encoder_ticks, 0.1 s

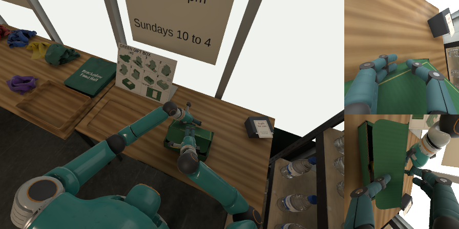R joints 54 31 -43 126 21 -95 55, 485 -33 192, 73 22 -65, 62 19 76, 47, tips 0 -33 145, 12 32 147, -12 31 147. L joints 60 13 -25 63 50 -66 117, 637 -30 85, 38 -55 -75, -19 -83 52, 19, tips 0 18 146, 12 -18 147, -12 -17 147. Torso joints 484. Base. Camera 128 -106 904, 51 23 -83, 44 -90 2
2666,2402,1557,3482,2287,965,2669,47,0,-33,145,12,32,147,-12,31,147,2735,2200,1765,2770,2621,1302,3382,19,0,18,146,12,-18,147,-12,-17,147,484,0,0,2048

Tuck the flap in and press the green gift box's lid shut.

2660,2409,1539,3453,2275,1006,2670,50,0,-35,146,12,32,147,-12,32,147,2733,2198,1764,2774,2607,1301,3405,19,0,18,145,12,-18,146,-12,-18,147,484,0,0,2048
